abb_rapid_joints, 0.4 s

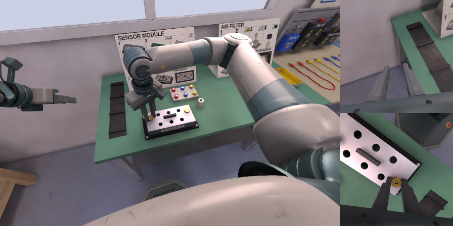R joints 87 20 -85 122 -91 95 -105, 454 -22 917, 0 0 -100, -44 90 0, 25. L joints 66 65 -56 133 -119 81 51, 588 299 981, 60 -15 -79, -23 -97 1, 34. Torso joints 652. Camera 126 -19 1369, 57 -17 -80, -28 -96 0
T_ROB_R: MoveAbsJ [87.1,20.5,-85.1,121.9,-90.6,94.9,-104.9], vmax, fine, tool0;
T_ROB_R: g_MoveTo 24.9;
T_ROB_L: MoveAbsJ [65.8,65.1,-56.5,133.3,-119.0,80.5,50.8], vmax, fine, tool0;
T_ROB_L: g_MoveTo 33.8;
Set_torso [652.3];

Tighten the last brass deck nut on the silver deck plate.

T_ROB_R: MoveAbsJ [86.3,20.6,-84.3,122.1,-90.9,95.2,-49.9], vmax, fine, tool0;
T_ROB_R: g_MoveTo 0.4;
